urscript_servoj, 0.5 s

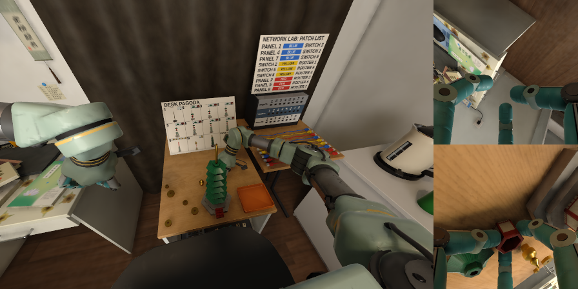R joints 66 32 -77 73 -108 93 71, 523 -130 19, -21 44 -87, -38 78 49, 25, tips 0 -15 133, 20 11 148, -22 11 148. L joints 122 35 -108 134 -134 129 -77, 410 238 289, 32 46 -83, -46 -69 -56, 29, tips 0 14 133, 23 -13 147, -23 -13 147. Torso joints 330. Base. Camera 108 -21 613, 73 -18 -66, -24 -97 0
servoj([1.1490, 0.5621, -1.3427, 1.2734, -1.8915, 1.6265, 1.2366]) # right
rq_move(209) # right
set_thumb([0.000, -0.015, 0.133]) # right
set_index([0.020, 0.011, 0.148]) # right
set_middle([-0.022, 0.011, 0.148]) # right
servoj([2.1326, 0.6034, -1.8794, 2.3418, -2.3328, 2.2477, -1.3397]) # left
rq_move(204) # left
set_thumb([0.000, 0.014, 0.133]) # left
set_index([0.023, -0.013, 0.147]) # left
set_middle([-0.023, -0.013, 0.147]) # left
set_torso([0.330])
set_base([0.000, 0.000, 0.0000])

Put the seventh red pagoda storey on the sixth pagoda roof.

servoj([1.2410, 0.6126, -1.3314, 1.3884, -1.8763, 1.7104, 1.3000]) # right
rq_move(236) # right
set_thumb([0.000, -0.014, 0.132]) # right
set_index([0.011, 0.008, 0.144]) # right
set_middle([-0.016, 0.010, 0.147]) # right
servoj([2.1331, 0.6035, -1.8789, 2.3432, -2.3326, 2.2483, -1.3389]) # left
rq_move(205) # left
set_middle([-0.022, -0.013, 0.147]) # left
